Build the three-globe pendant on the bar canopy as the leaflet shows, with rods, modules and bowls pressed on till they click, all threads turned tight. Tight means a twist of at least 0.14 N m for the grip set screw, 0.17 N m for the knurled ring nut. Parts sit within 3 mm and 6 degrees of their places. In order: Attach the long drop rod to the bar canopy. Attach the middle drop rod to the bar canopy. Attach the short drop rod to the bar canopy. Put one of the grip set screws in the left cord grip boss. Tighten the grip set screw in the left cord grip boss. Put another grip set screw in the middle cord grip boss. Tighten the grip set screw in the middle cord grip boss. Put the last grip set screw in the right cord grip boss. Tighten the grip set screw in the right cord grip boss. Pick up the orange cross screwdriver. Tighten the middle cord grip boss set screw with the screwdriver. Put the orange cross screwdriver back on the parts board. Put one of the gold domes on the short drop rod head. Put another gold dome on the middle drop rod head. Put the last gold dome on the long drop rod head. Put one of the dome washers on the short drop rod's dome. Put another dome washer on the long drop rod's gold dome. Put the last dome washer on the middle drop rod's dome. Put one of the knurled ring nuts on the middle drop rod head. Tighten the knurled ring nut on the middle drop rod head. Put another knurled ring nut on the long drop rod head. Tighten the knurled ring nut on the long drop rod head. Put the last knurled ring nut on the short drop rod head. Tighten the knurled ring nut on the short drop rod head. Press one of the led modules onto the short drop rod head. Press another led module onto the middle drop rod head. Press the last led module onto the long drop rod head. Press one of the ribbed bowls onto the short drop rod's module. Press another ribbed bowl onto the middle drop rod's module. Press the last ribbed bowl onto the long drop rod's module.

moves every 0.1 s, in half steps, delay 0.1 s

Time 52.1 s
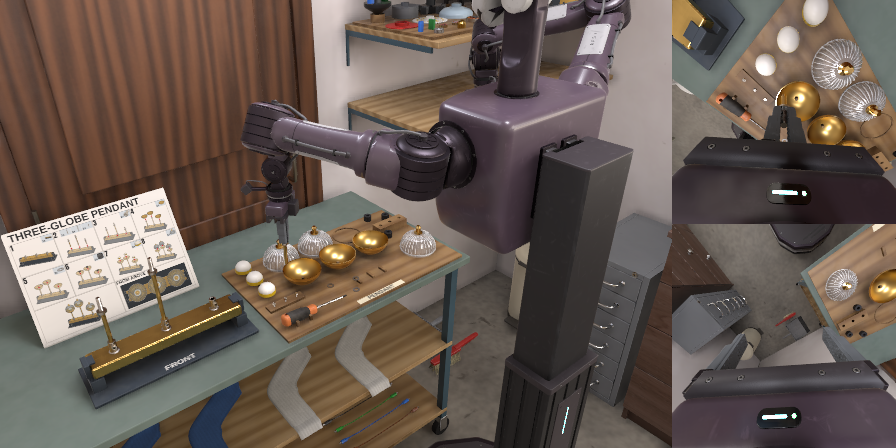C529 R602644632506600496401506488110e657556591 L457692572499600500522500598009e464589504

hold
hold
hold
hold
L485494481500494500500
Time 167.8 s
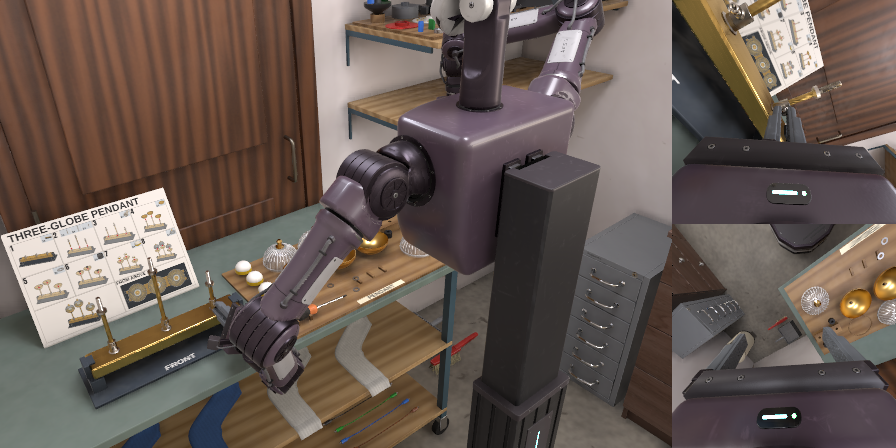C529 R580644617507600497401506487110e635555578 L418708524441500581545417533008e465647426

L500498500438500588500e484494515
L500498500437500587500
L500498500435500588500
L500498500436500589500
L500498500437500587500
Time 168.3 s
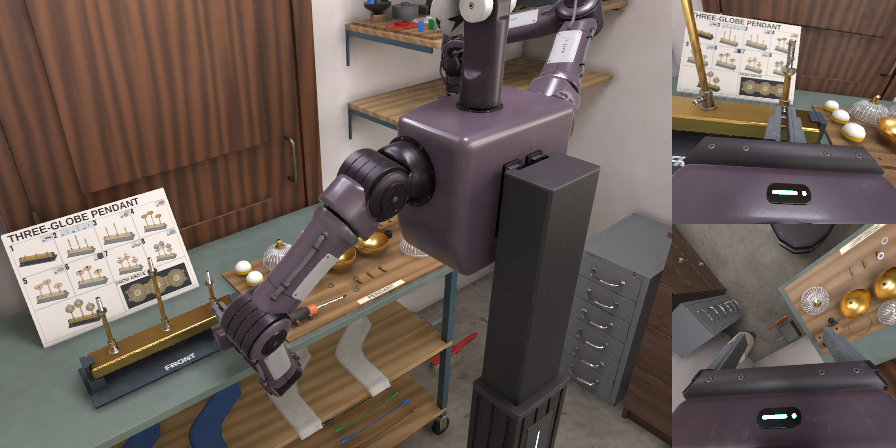C529 R580644617507600497401506487110e635556577 L418708524441500580579518559008e461646430

L502498499443500578500
L502498499455500563510
L502498499474500536507
hold
hold
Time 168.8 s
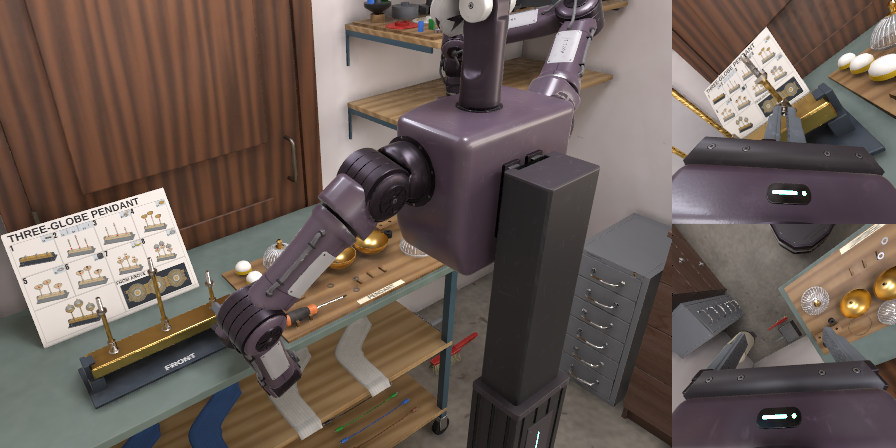C529 R580644617507600497401506487110e635556577 L418708524440500580558569543008e460645431

hold
hold
L502500499504502495500
L502500499520500472500
L501498497540500445500e503502501
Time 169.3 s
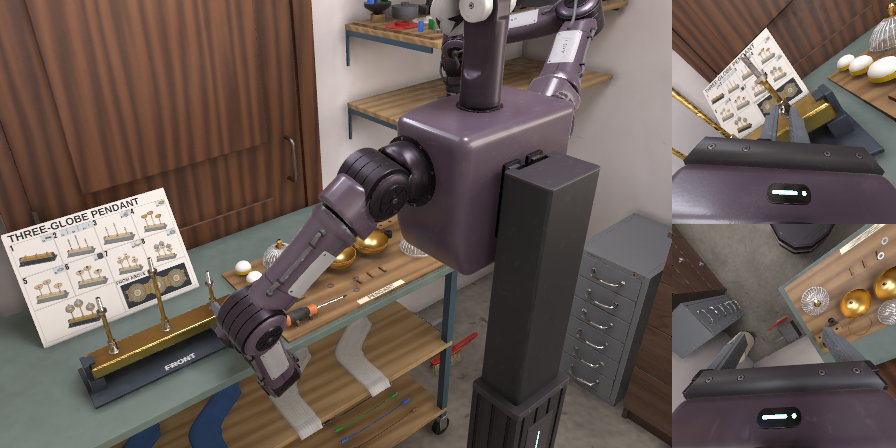C529 R580644617506600497401506487110e635556577 L418708524441500581562565545015e460645431

L502498499554500426500
L500498500561500417500
L502498499563500413500
L502498499565500412500
L503498498565500412500
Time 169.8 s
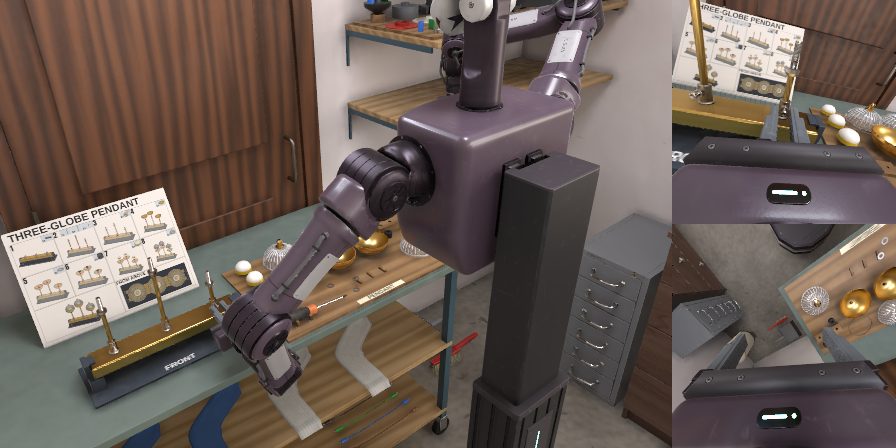C529 R580644617507600496401506487110e635555578 L418708524441500581579478558015e462646429

L501500497562500412500
L501498497563500413500e508504495
L502498499565500412500
L502498499565500412500
L502498499565500412500
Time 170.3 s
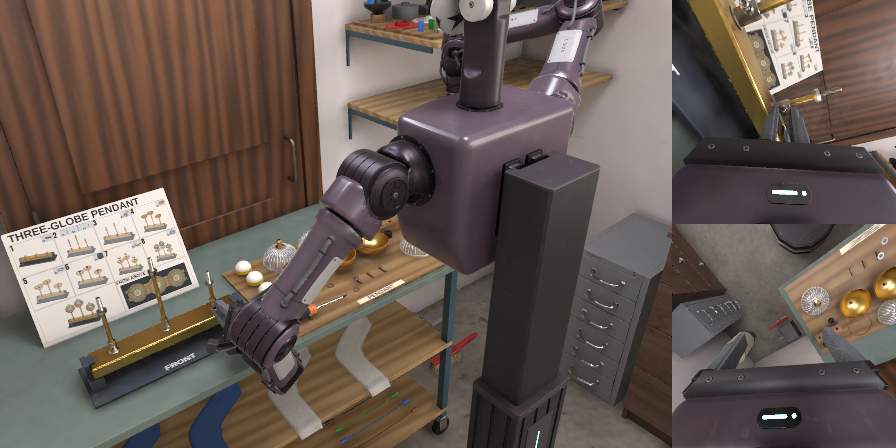C529 R580644617507600496401506487110e635555578 L418708524441499581524404517015e465648427

L502498499562500412500
L502500499561500415500
L502500499557500422500e511508495
L501498497547500436500
L501498497526500464500
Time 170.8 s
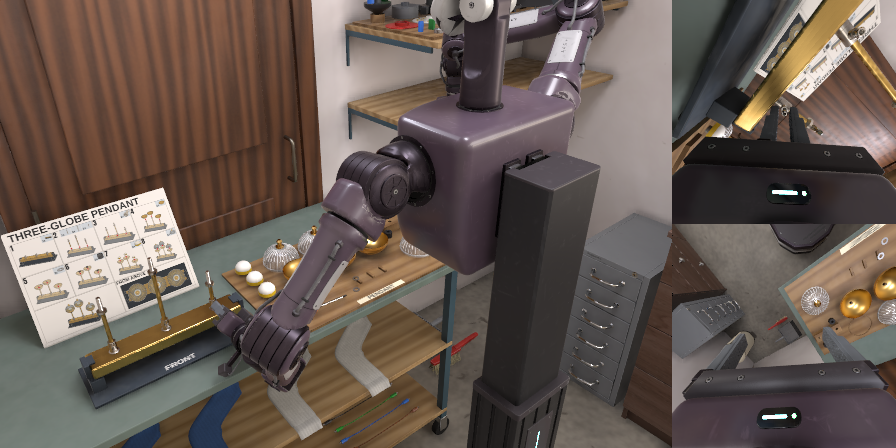C529 R580644617507600497401506487110e635555578 L418708524441500580449422462015e470650424

L502498499510500489500
hold
hold
L502498499498500501485
hold
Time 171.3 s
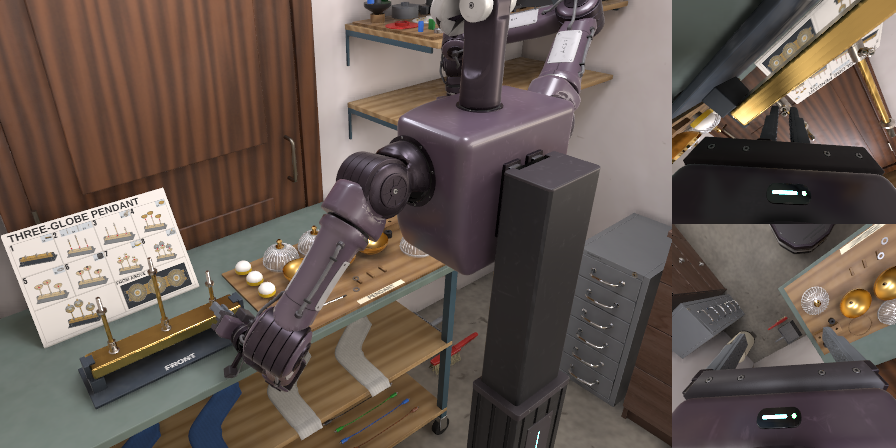C529 R580644617507600497401506487110e635555577 L418708524440500580442431457015e471650423

hold
hold
hold
hold
L501500497498500504500
L501500497480500528500
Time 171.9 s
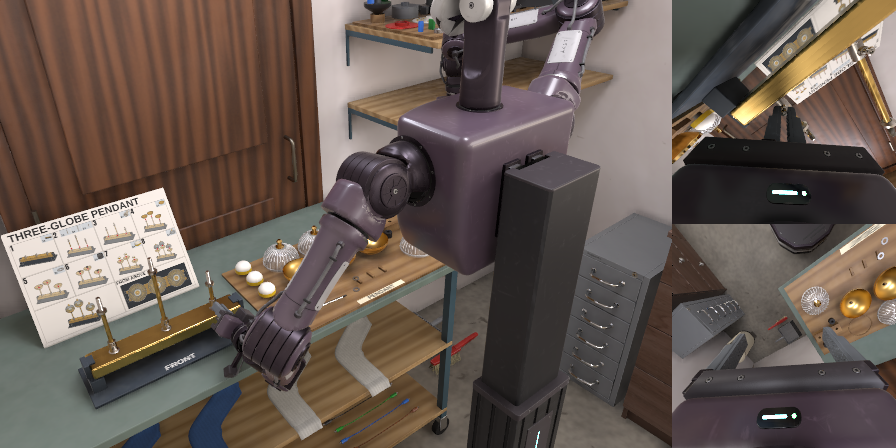C529 R580644617507600497401506487110e635555577 L418708524440500580442431457008e471650423

L501500497460500555500
L501500497446500574500
L501500497439500583500
L501498497437500587500
L499498498435500588500e479492516
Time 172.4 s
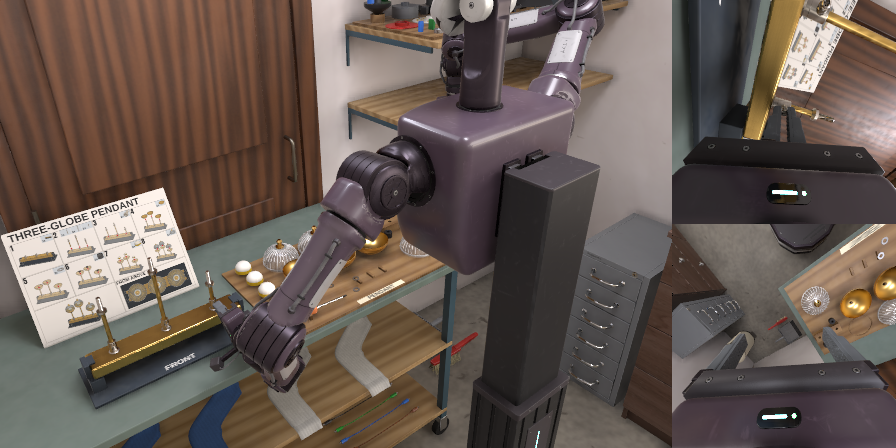C529 R580644617507600496401506487110e635555577 L418708524441500581497400498008e467648425

L499498498436500589500
L499498498436500589500
L499498498438500588500
L501498497438500588500
L501498497437500587500
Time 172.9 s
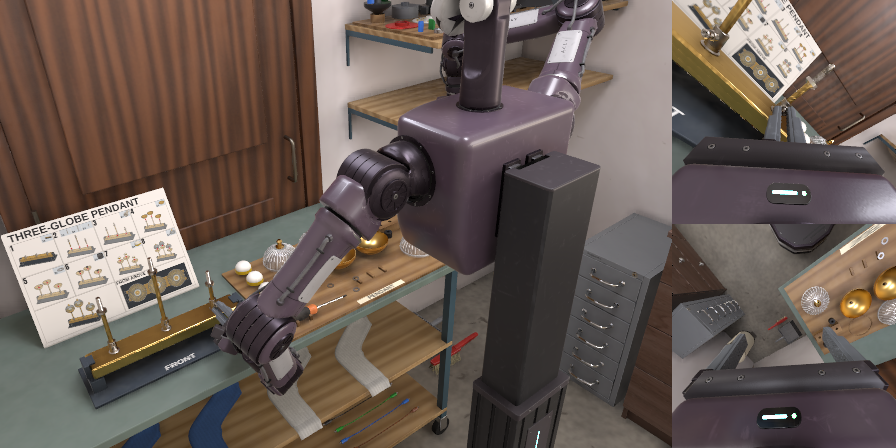C529 R580644617506600497401506487110e635555577 L418709524441500581569447550008e463647428

L502498499435500588500
L502498499436500589500
L502496499440500587500e488496518
L502496499445500577500
L502498499453500564510
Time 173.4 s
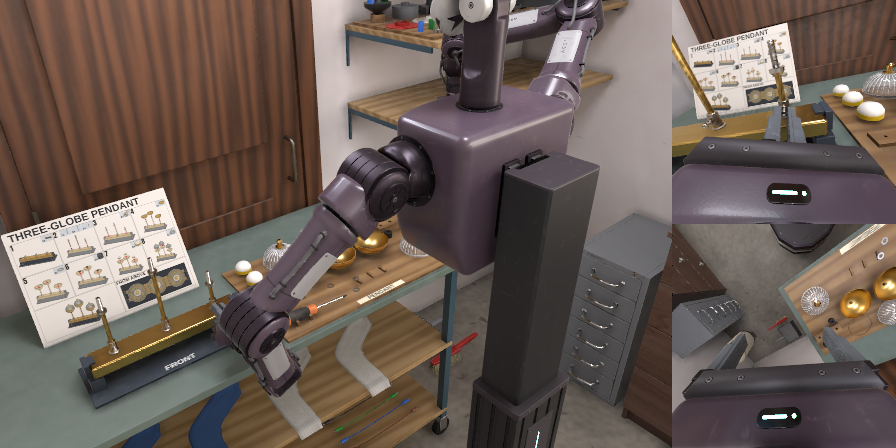C529 R580644617507600497401506487110e635555577 L418709524441500581572546553008e460645431

L502498499475500538507
hold
hold
L502498499504500495500
L502498499519500471500
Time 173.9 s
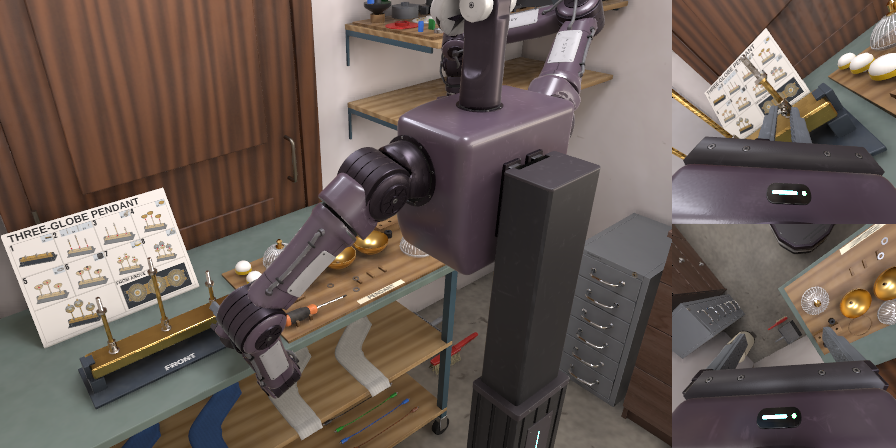C529 R580644617506600497401506487110e635555577 L418708524441499580558569544015e460645432

L502498499539500443500
L502500499554500426500
L502500499562500416500
L501498497563500413500
L502498499563500413500e507504496
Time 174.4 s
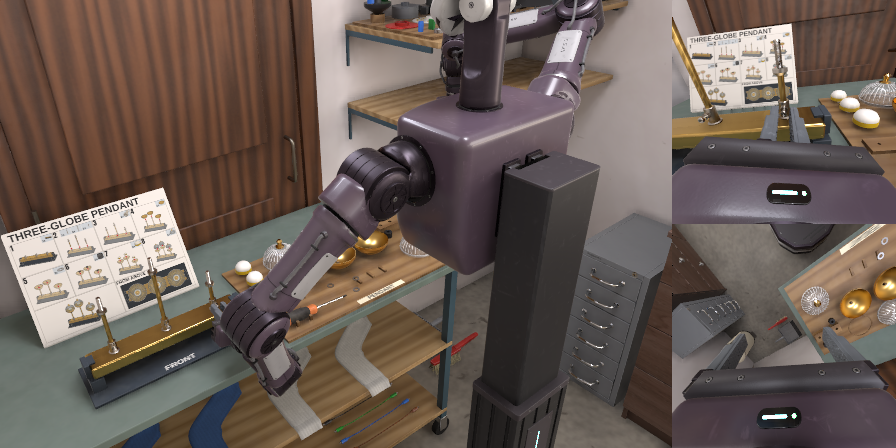C529 R580644617507600496401506487110e635555577 L418708525441500580580498559015e462646429

L502498499565500412500
L502498499565500412500
L501500497564500411500
L501498497565500412500
L502498499563500413500
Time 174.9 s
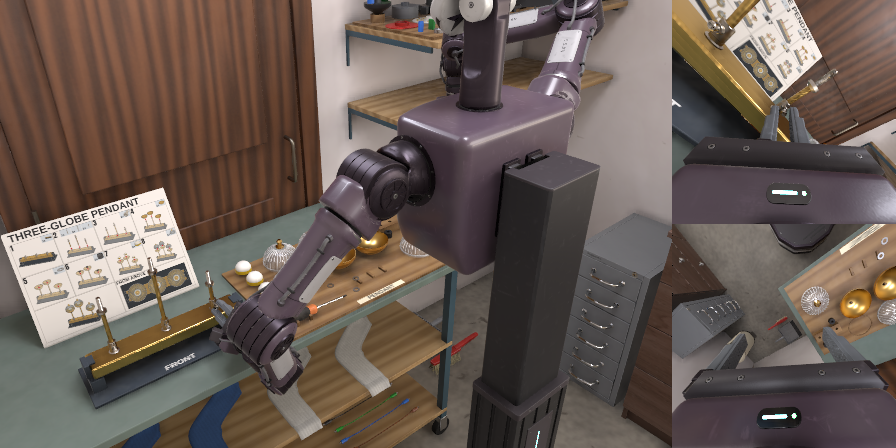C529 R580644617507600496401506487110e635555578 L418708524441500580546418534015e465647427

L502500499562500412500
L502498499565500412500e510506493
L502498499563500413500
L499498498555500423500
L503500498545500437485
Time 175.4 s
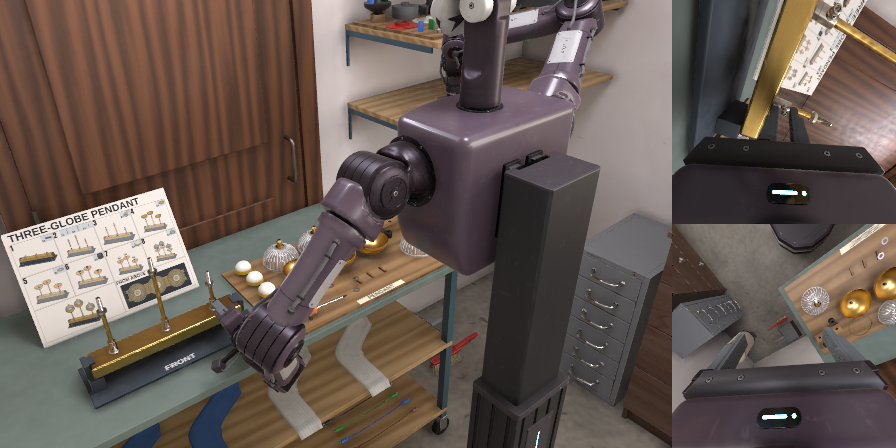C529 R580644617507600496401506487110e635556577 L418708525441500580466409475015e468649424

L503498498526500464500
L501498497510500489500
L499498498502500499500
hold
hold
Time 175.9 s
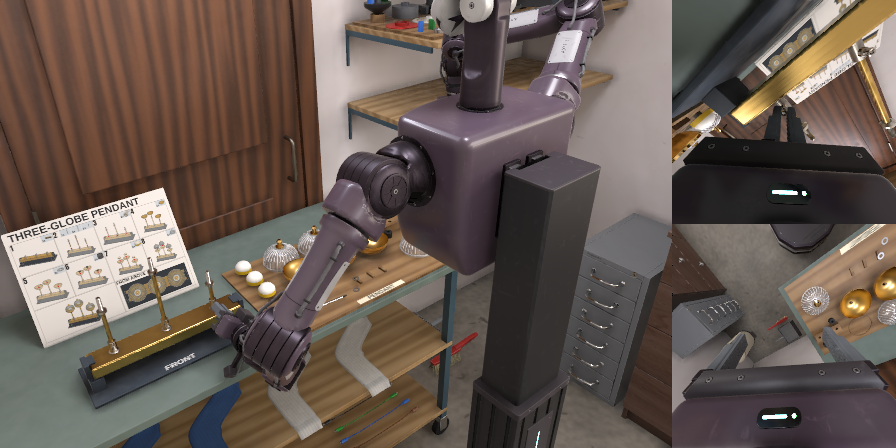C529 R580644617506600497401506487110e635556577 L418708524441500580442431457008e471650423

L500500500496500505500
L500500500478500529500
L500500500460500555500
L499500498446500574500
L499498498439500585500
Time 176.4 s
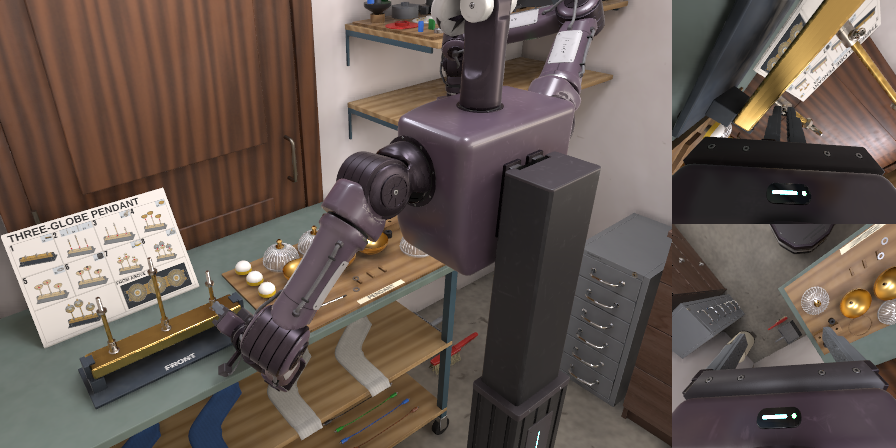C529 R580644617506600497401506487110e635556577 L418708524441500580465410474008e469649424

L499498498437500587500
L500498500437500587500e480492518
L500498500436500589500
L500498500436500589500
L500498500437500587500
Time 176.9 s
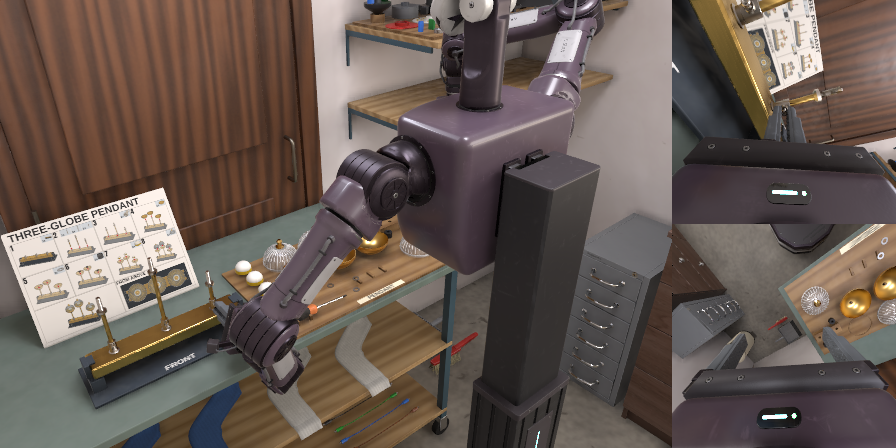C529 R580644617507600497401506487110e635555578 L418708524441500581546417533008e464647428

L500498500437500587500
L500498500436500589500
L500498500436500589500
L500498500435500588500
L500498500439500585500e485494517
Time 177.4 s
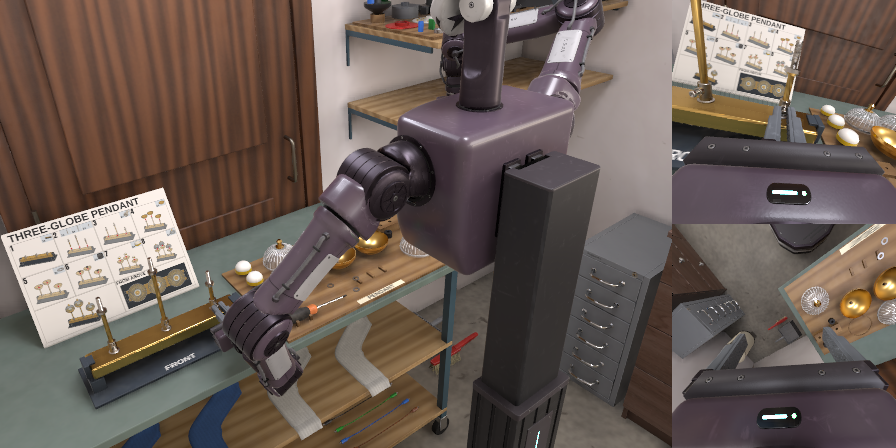C529 R580644617507600497401506487110e635555578 L418709524441500580580497559008e462646430

L500498500445500577500
L500498500453500564510
L500498500474500536507
L500498500492500513500
hold
